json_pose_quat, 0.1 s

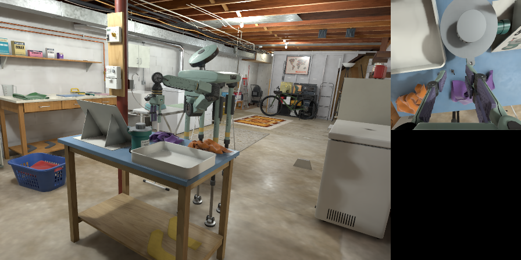R 701 23 194, 1 0 -100, -17 -99 -1, 41. Base. Camera 1850 999 478, -83 -50 -22, -53 85 5
{"arm": {"position": [0.701, 0.023, 0.194], "rotation": [0.003, -0.996, 0.084, -0.007], "gripper": 0.041}, "base": [0.000, 0.000, 0.000]}

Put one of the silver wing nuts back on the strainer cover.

{"arm": {"position": [0.663, 0.042, 0.157], "rotation": [0.000, -1.000, -0.001, 0.000], "gripper": 0.040}}
